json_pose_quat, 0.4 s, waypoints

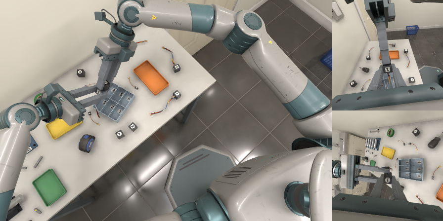R 584 296 234, -24 61 -75, 28 -70 -66, 27. L 573 321 213, 28 -70 -65, -92 -38 1, 30. Base. Camera 240 248 840, 26 -16 -95, -44 -90 3
{"right": {"position": [0.584, 0.296, 0.234], "rotation": [0.344, -0.920, -0.176, 0.067], "gripper": 0.027}, "left": {"position": [0.573, 0.321, 0.213], "rotation": [0.235, 0.757, -0.505, 0.343], "gripper": 0.030}, "base": [0.000, 0.000, 0.000]}

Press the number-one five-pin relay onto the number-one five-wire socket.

{"right": {"position": [0.583, 0.295, 0.236], "rotation": [0.346, -0.919, -0.176, 0.067], "gripper": 0.017}, "left": {"position": [0.571, 0.324, 0.211], "rotation": [0.228, 0.757, -0.513, 0.335], "gripper": 0.019}}
